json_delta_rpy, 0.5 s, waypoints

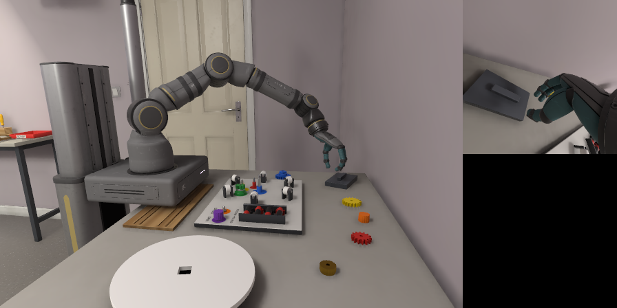R 597 174 67, 0 -1 -100, 74 -67 0, 27, tips 13 20 104, 20 59 105, 5 59 105. Base. Camera 514 -754 319, -25 94 -22, 97 25 -5

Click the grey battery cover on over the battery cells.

{"arm": {"position": {"x": 31.5, "y": 38.5, "z": -14.0}, "rotation": {"roll": 0.3, "pitch": -0.5, "yaw": 18.0}, "grip": 0.34, "thumb": {"thumb_x": 0.2, "thumb_y": 0.3, "thumb_z": -0.1}, "middle": {"middle_x": 0.0, "middle_y": 1.0, "middle_z": 0.0}}}
